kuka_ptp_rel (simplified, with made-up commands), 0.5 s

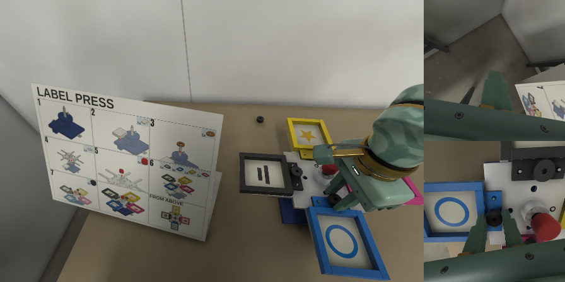R joints 108 63 -100 138 -122 103 -57, 350 -236 125, 0 0 -100, 98 17 0, 24. L joints -42 61 74 139 114 -129 -73, 301 519 188, 30 30 -90, 71 -70 1, 0. Torso joints 281. Base. Head 4 49. Camera 167 5 493, 65 4 -76, 7 -100 0

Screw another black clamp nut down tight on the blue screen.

R: PTP_REL {A1 -6.51, A2 0.22, A3 7.19, A4 -0.11, A5 -3.09, A6 4.48, A7 57.83}
R: GRIP(0.0)
L: GRIP(0.4)
